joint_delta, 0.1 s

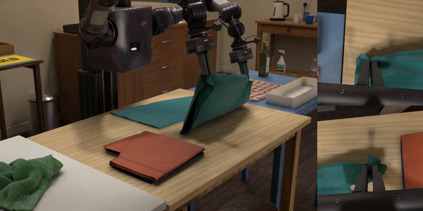R joints 134 32 -119 96 -75 21 158, 558 -172 245, 28 -3 -96, -13 -99 -1, 9. L joints 118 43 -114 101 -70 5 140, 560 193 145, 30 -4 -95, -14 -99 0, 4. Torso joints 627. Base. Camera 1225 -1475 582, -53 79 -30, 83 55 -1

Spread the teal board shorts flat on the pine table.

R542509498548494514530496 L524522494542502492519496 T501 B500500500
